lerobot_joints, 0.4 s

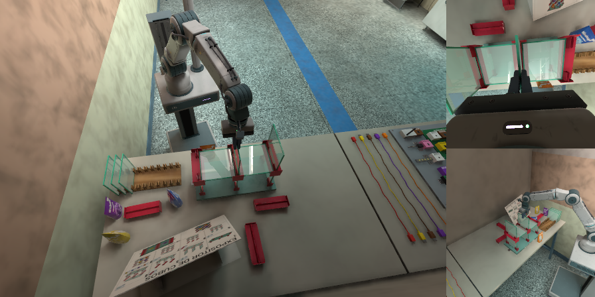R joints -13 34 -2 71 -3 66 25, 677 113 1161, 16 -4 -99, -22 -98 0, 4. Torso joints 594. Base. Camera 1059 -78 1825, -50 17 -85, 35 94 -1
{"j1.pos": -13.1, "j2.pos": 34.4, "j3.pos": -2.1, "j4.pos": 70.8, "j5.pos": -3.2, "j6.pos": 66.1, "j7.pos": 25.2, "grip.pos": 3, "t1.pos": 594.3, "forward.pos": 0.0, "left.pos": 0.0, "turn_left.pos": 0.0}

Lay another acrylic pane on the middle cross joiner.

{"j1.pos": -13.1, "j2.pos": 34.6, "j3.pos": -2.1, "j4.pos": 71.2, "j5.pos": -3.2, "j6.pos": 65.6, "j7.pos": 25.3, "grip.pos": 0, "t1.pos": 594.2, "forward.pos": 0.1, "left.pos": 0.0, "turn_left.pos": 0.0}
